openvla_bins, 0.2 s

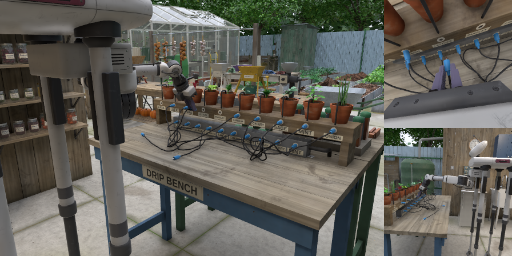R 1 -97 1450, 36 74 56, 70 18 -69, 13. Base. Camera 438, -1 -97 -26

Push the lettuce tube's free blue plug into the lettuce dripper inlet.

136 131 141 129 118 124 1 128 128 128
